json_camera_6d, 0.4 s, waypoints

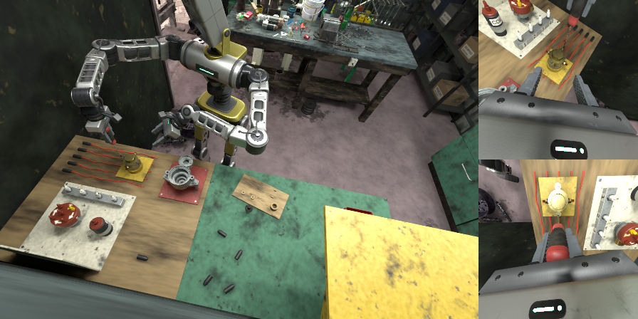R -536 -94 913, -9 55 83, 3 83 -55, 29. L -363 -95 961, -81 46 35, -25 -82 51, 62. Base. Camera 996, 9 -55 -83
{"right": {"position": [-0.536, -0.094, 0.913], "rotation": [0.995, 0.029, 0.094, 0.027, 0.834, -0.551], "gripper": 0.029}, "left": {"position": [-0.363, -0.095, 0.961], "rotation": [-0.524, -0.328, -0.786, -0.251, -0.822, 0.510], "gripper": 0.062}, "base": [0.000, 0.000, 0.000]}

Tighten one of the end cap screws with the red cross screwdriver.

{"right": {"position": [-0.537, -0.093, 0.913], "rotation": [0.623, -0.618, 0.479, 0.776, 0.563, -0.283], "gripper": 0.000}, "left": {"position": [-0.363, -0.095, 0.961], "rotation": [-0.524, -0.328, -0.786, -0.251, -0.822, 0.510], "gripper": 0.062}, "base": [0.000, 0.000, 0.000]}
